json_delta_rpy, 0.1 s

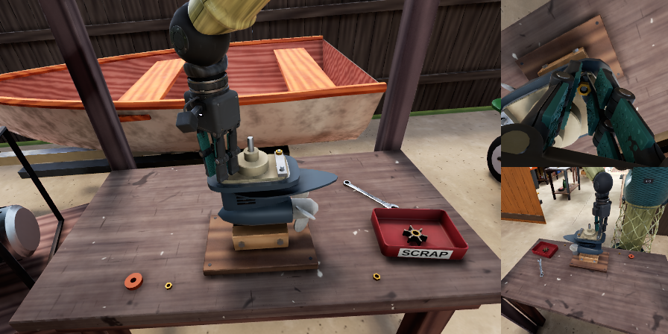R 656 -168 257, 0 0 -100, 51 86 0, 19. Base. Camera 236 -330 553, 80 20 -56, 20 -98 -7

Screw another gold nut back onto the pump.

{"arm": {"position": {"x": -0.3, "y": -0.2, "z": -0.2}, "rotation": {"roll": 0.0, "pitch": 0.0, "yaw": 1.2}, "grip": 0.00}}
